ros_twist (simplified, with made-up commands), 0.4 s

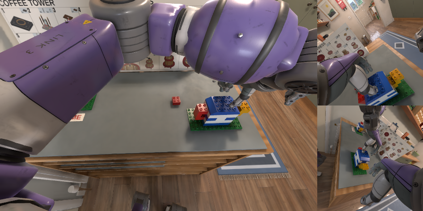R 443 -325 161, 0 0 -100, 36 93 0, 73, tips 15 3 124, 23 91 125, 6 91 125, -10 40 66. L 455 -130 135, -1 1 -100, -95 -30 0, 48, tips 15 -15 124, 24 -77 125, 6 -78 125, -10 -41 66. Base. Head 15 55. Camera 159 18 435, 55 15 -82, 26 -96 0

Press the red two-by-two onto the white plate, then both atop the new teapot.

right_twist: {linear: {x: 0.000, y: 0.000, z: 0.000}, angular: {x: 0.00, y: 0.00, z: 0.00}}
right_gripper: {position: 0.073}
right_thumb: {thumb_x: 0.000, thumb_y: 0.000, thumb_z: 0.000}
right_index: {index_x: 0.000, index_y: 0.000, index_z: 0.000}
right_middle: {middle_x: 0.000, middle_y: 0.000, middle_z: 0.000}
right_ring: {ring_x: 0.000, ring_y: 0.000, ring_z: 0.000}
left_twist: {linear: {x: 0.042, y: 0.232, z: -0.030}, angular: {x: 0.00, y: -0.01, z: 0.03}}
left_gripper: {position: 0.040}
left_thumb: {thumb_x: 0.002, thumb_y: -0.025, thumb_z: -0.003}
left_index: {index_x: -0.001, index_y: 0.016, index_z: -0.002}
left_middle: {middle_x: 0.000, middle_y: 0.015, middle_z: -0.002}
left_ring: {ring_x: 0.000, ring_y: 0.002, ring_z: -0.001}
cmd_vel: {linear: {x: 0.000, y: 0.000}, angular: {z: 0.000}}
head: {pan: 0.00, tilt: 0.00}
